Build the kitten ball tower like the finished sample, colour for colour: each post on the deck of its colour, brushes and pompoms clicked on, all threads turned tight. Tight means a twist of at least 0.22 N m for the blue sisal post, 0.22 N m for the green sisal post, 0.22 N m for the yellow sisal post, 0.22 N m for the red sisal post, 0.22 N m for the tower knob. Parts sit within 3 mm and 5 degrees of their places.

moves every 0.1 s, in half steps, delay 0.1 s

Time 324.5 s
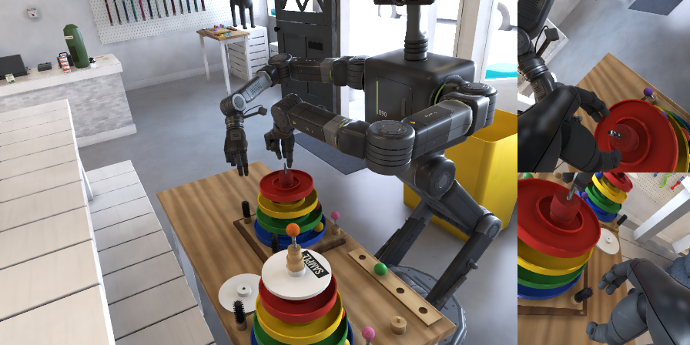C529 R468663554500600500502500400049t515515624i523579625m506579625r490541566l479539560e510601638 L505641523500600500526500404050t515486624i524421625m506421625r490460562l478461556e558599441

L577522423500510500500r500500502e568516427
L581556420500510500500r500500502l500500502e576534427
L579572422500510498500r500500502l500500502e576544437
L578576425500510498500e585544440
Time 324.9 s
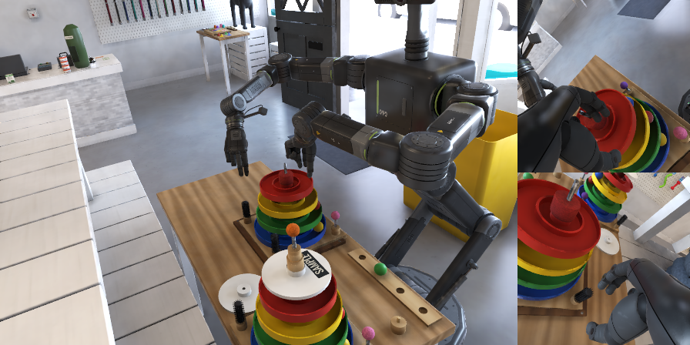C529 R468663553500600500503500400049t515515624i523579625m506579625r490541566l479539560e510601638 L520647508499600500519500402050t515486624i524421625m506421625r490460565l478461559e571601427

L576576427500510498500e586540448
L576578427500510500500
L576578427500510500500
L576578427500510500500
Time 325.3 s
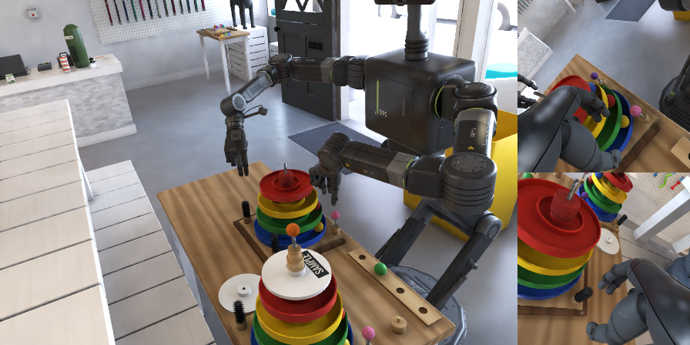C529 R468663554500600500502500400049t515515624i523579625m506579625r490541566l479539560e510601638 L535663493499600500513500401050t515486624i524421625m506421625r490460566l478461560e589610416

L574580427500510498500
L574580427500510498500e588516480
L573580430500508500500e585508485
L571580432498508500500
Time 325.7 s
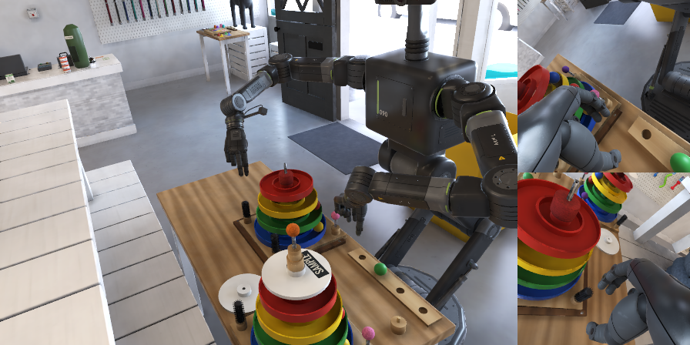C529 R468663553500600500502500400049t515515624i523579625m506579625r490541566l479539560e510601638 L552681477500600500505500400050t515486624i524421625m506421625r490460566l478461560e612616410

L567582435498510500500
L553570448500508500500
L536552465500506500500
L517530483
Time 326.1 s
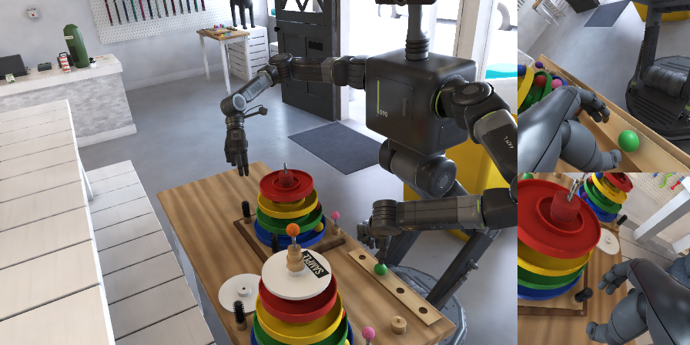C529 R468663553500600500502500400049t515515624i523579625m506579625r490541566l479539560e510601638 L563695467500600500500500400050t515486624i524421625m506421625r490460566l478461560e622618410

hold
L500502500
hold
hold
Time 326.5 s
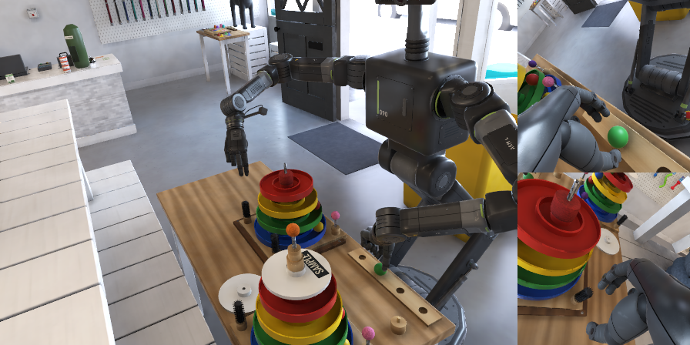C529 R468663553500600500502500400049t515515624i523579625m506579625r490541566l479539560e510601638 L564698465500600500499500400050t515486624i524421625m506421625r490460566l478461560e623619410

hold
hold
hold
L498498500
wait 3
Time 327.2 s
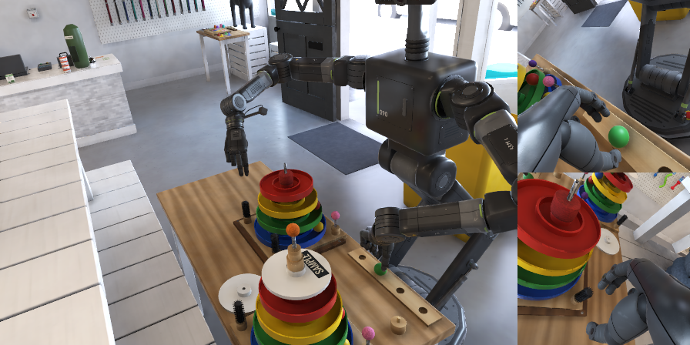C529 R468663553500600500502500400049t515515624i523579625m506579625r490541566l479539560e510601638 L563698465500600500499500400050t515486624i524421625m506421625r490460566l478461560e623619410

L502514502t500497500i500501500m500502500
L504532501t500493499i500504499m500504499r500499499l500500499
L504542501t500499500i500501500m500501500r500499500l501500500
L502538502r500500501
L500524502
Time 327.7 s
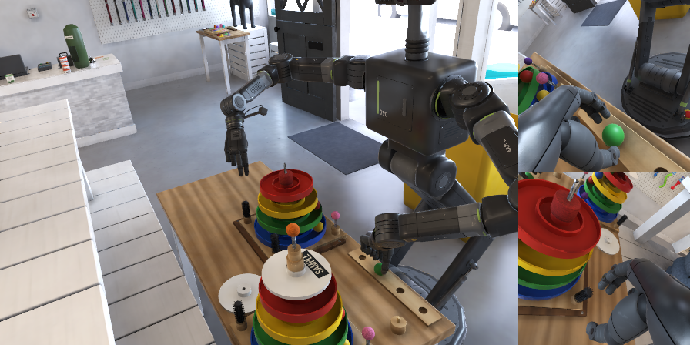C529 R468663553500600500502500400049t515515624i523579625m506579625r490541566l479539560e510601638 L564704465500600500499500400044t515482624i524423625m506423625r490459566l479461559e622622411

hold
L502500500
hold
hold
hold
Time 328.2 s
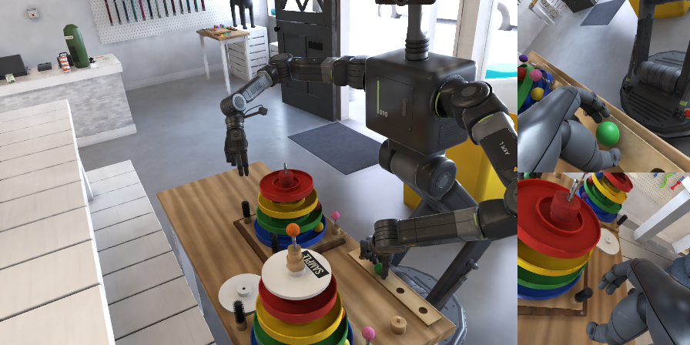C529 R468663553500600500502500400049t515515624i523579625m506579625r490541566l479539560e510601638 L564706466500600500499500400046t515484624i524423625m506423625r490460566l479461560e621623411

L500498500500498500500t500497500i500503500m500503500
L500498500500496500500t500495500i500505500m500505500
L502498500500496500500i500505500m500505500
L502498500500496500500t500496500i500505500m500505500
L502498500500496500500t500496500i500505500m500505500
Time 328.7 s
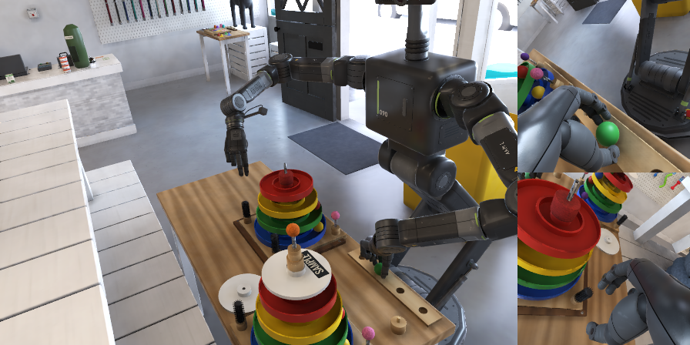C529 R468663553500600500502500400049t515515624i523579625m506579625r490541566l479539560e510601638 L564706466500600500502500400036t515479624i524428625m506428625r490460566l479461560e622623411

L500500500500496500500t500496500i500505500m500505500
L500500500500496500500t500501500i500505500m500502500
L500498500500496500500t500497499i500502499m500502499
L502498500t501491498i499503499m500504498r500500498l500500498
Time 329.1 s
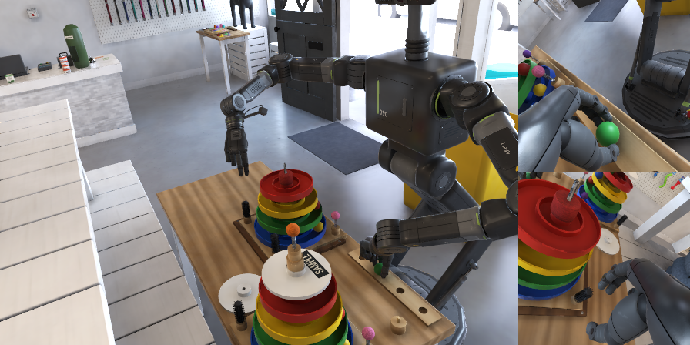C529 R468663553500600500502500400049t515515624i523579625m506579625r490541566l479539560e510601638 L564706466500600500505500400032t515479624i524433626m506431626r490460566l479461560e622622411

L502500500500498500500t501484497i499505499m500506498r500500497l500500497
Lt501483497i499507499m500507498r500500497
Li499508498m500508498r500500497l501500497
Lr500500497
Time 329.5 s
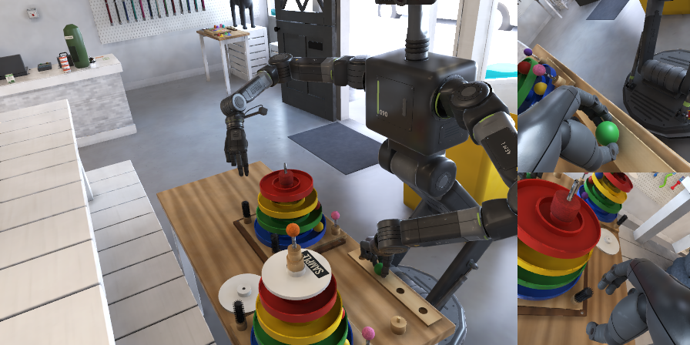C529 R468663553500600500502500400049t515515624i523579625m506579625r490541566l479539560e510601638 L564706465500600500506500400029t515476624i524432626m506432625r490460563l479461556e623622411

L500490502500498500500r500500497l501499498
L500472502500496500500t501484496m500508497r500500497l500500498
L496444509500490500500
L486416521500480500500r500499497l500500498e513466492
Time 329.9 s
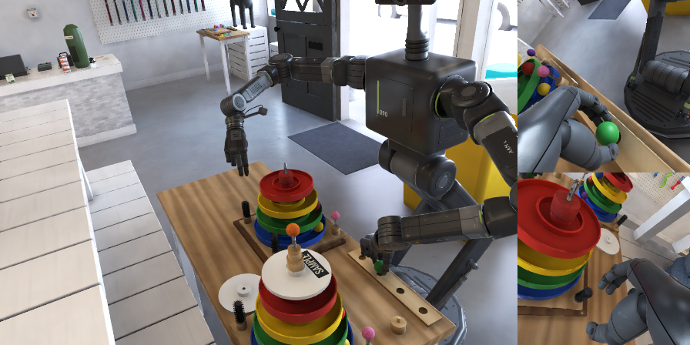C529 R468663553500600500502500400049t515515624i523579625m506579625r490541566l479539560e510601638 L564701466500600500509500400029t515477624i523433625m506432625r490460559l479461554e624620410

L473400540500472500500e501464492
L460398558500468500500e479470494
L448406572500466500500r499499499l500499499
L444414581500466500500
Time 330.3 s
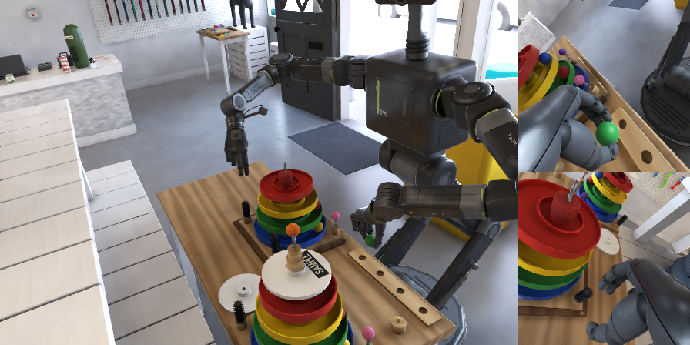C529 R468663553500600500502500400049t515515624i523579625m506579625r490541566l479539560e510601638 L557683475500600499527500404029t515477624i523433625m506432625r490459557l479460552e623615409

L440418586500466500500
L440422586502466500500r500499499l500499499
L439426588502464500500
L437428591502464500500
